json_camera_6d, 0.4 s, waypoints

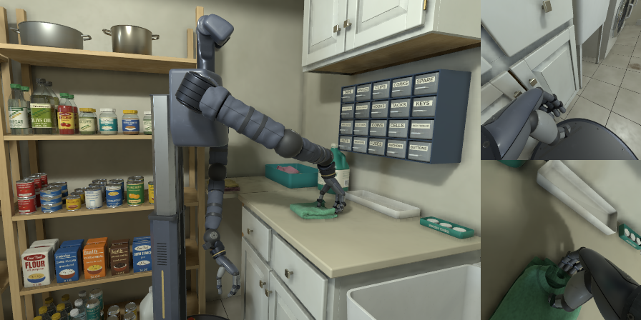R 371 202 1181, -35 93 7, 92 33 21, 55, tips 15 11 124, 21 81 125, 4 82 125, -13 83 121, -27 85 110. L -60 530 1101, -18 96 -21, -96 -12 26, 25, tips 15 -27 124, 21 -67 125, 4 -67 125, -12 -67 122, -28 -69 109. Base. Camera 1286, 1 -99 -13
{"right": {"position": [0.371, 0.202, 1.181], "rotation": [-0.170, -0.133, 0.976, 0.922, 0.329, 0.205], "gripper": 0.055, "thumb": [0.015, 0.011, 0.124], "index": [0.021, 0.081, 0.125], "middle": [0.004, 0.082, 0.125], "ring": [-0.013, 0.083, 0.121], "little": [-0.027, 0.085, 0.110]}, "left": {"position": [-0.060, 0.530, 1.101], "rotation": [-0.225, -0.242, -0.944, -0.958, -0.120, 0.259], "gripper": 0.025, "thumb": [0.015, -0.027, 0.124], "index": [0.021, -0.067, 0.125], "middle": [0.004, -0.067, 0.125], "ring": [-0.012, -0.067, 0.122], "little": [-0.028, -0.069, 0.109]}, "base": [0.000, 0.000, 0.000]}

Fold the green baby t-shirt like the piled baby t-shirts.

{"right": {"position": [0.369, 0.203, 1.181], "rotation": [-0.170, -0.133, 0.976, 0.921, 0.332, 0.205], "gripper": 0.042, "thumb": [0.015, 0.019, 0.124], "index": [0.021, 0.077, 0.125], "middle": [0.004, 0.077, 0.125], "ring": [-0.013, 0.075, 0.121], "little": [-0.027, 0.078, 0.110]}, "left": {"position": [-0.060, 0.530, 1.101], "rotation": [-0.225, -0.242, -0.944, -0.958, -0.120, 0.259], "gripper": 0.025, "thumb": [0.015, -0.027, 0.124], "index": [0.021, -0.066, 0.126], "middle": [0.004, -0.067, 0.125], "ring": [-0.012, -0.067, 0.122], "little": [-0.028, -0.069, 0.110]}, "base": [0.000, 0.000, 0.000]}
